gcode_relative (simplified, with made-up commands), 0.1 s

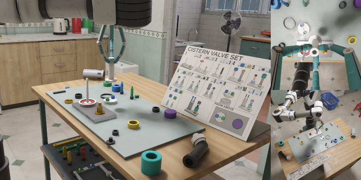R 458 -207 1021, 0 0 -100, -60 -80 0, 17, tips 0 -17 199, 10 6 199, -14 8 199. Base. Camera -204 -1025 1240, 66 68 -31, 72 -69 3

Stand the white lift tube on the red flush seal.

G91 G1 X-14.9 Y13.7 Z5.7 A0.0 B0.0 C0.0 S2.1
M100 (thumb) 0.0 1.0 0.0
M100 (middle) 1.0 -0.6 -0.5
